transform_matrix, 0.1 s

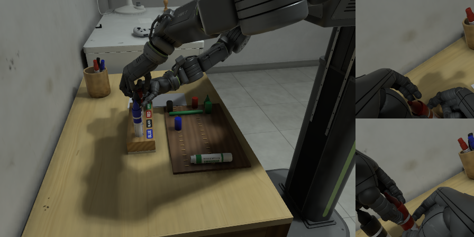R 565 11 828, 47 82 -33, 87 -50 1, 7, tips 13 25 104, 13 51 105, 5 37 53, -8 36 47, -18 35 43. L 567 16 867, 1 -14 -99, -100 -8 0, 26, tips 13 -20 104, 20 -59 106, 5 -58 105, -8 -34 55, -18 -33 47. Base. Camera 555 682 1195, -13 -83 -54, -99 16 -1
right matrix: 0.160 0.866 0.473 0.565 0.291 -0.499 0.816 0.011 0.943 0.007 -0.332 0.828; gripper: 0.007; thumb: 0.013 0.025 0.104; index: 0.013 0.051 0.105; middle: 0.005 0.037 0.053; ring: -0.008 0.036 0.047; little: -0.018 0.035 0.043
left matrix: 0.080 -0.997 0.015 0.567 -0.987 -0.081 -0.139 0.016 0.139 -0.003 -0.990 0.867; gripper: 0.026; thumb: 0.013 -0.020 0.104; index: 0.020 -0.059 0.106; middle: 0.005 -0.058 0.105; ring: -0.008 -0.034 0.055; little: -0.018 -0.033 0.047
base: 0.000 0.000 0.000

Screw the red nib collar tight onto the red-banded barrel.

right matrix: 0.161 0.867 0.472 0.564 0.291 -0.499 0.816 0.012 0.943 0.006 -0.333 0.828; gripper: 0.000; thumb: 0.019 0.060 0.085; index: 0.020 0.019 0.087; middle: 0.005 0.038 0.053
left matrix: 0.089 -0.996 0.013 0.567 -0.986 -0.090 -0.138 0.016 0.138 -0.001 -0.990 0.867; ring: -0.008 -0.034 0.056; little: -0.018 -0.033 0.049
